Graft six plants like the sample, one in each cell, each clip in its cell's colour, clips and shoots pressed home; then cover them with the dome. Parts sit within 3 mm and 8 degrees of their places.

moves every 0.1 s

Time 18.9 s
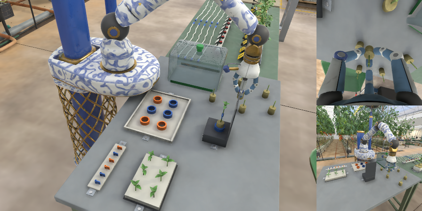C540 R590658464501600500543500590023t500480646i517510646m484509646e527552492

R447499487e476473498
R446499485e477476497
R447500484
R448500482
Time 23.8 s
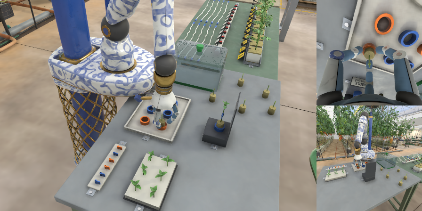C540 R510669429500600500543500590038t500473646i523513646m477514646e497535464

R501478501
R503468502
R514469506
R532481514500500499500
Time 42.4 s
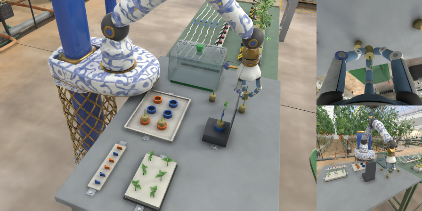C540 R594658464516599504585484550022t500481647i517510646m483509646e522550473

R447499499501495501500
R448500494501495502500
R448500491500496502500
R448500489500496501500
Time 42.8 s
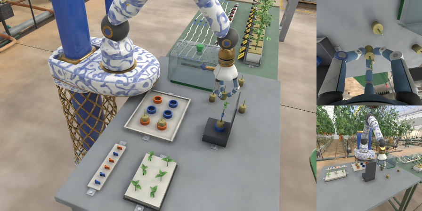C540 R571658462515599505582485556022t500481647i517510646m483509646e509539471

R448500487501495501500
R449500484501495501500
R450500483500496501500
R450499484500496501500
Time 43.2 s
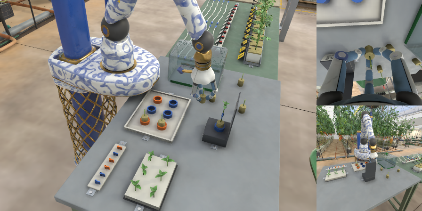C540 R551659456515599506578484561022t500481647i517510646m483509646e495532467

R451499484501496501500i498497498m503499499
R451500483501495501500
R451500483500495500500
R453501485500496500500e476494499
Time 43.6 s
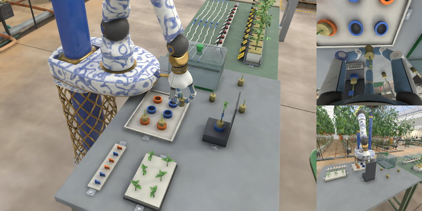C540 R526659448515599508573484566023t500481647i517509646m483510646e482528465

R461504488500497501500t500503498i497499499m502498499
R471507491500497501500
R484510494
R495511498
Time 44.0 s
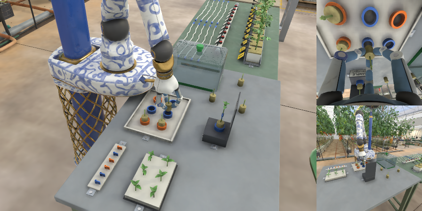C540 R516662445514599508571484569022t500481646i517509646m483510646e477528462

R500507500
hold
hold
hold
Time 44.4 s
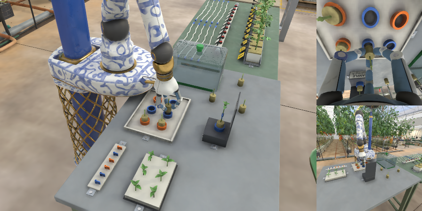C540 R516663445514599508571485569022t500481646i517510646m483510646e478529461

R500502500
R499504501
R499504501
R500504500
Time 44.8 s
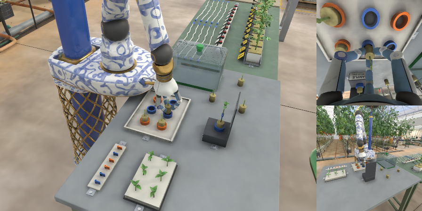C540 R516665445514599508571485569022t500481646i517510646m483510646e478530459

R500505500
R500506500
R500506500
R500506500
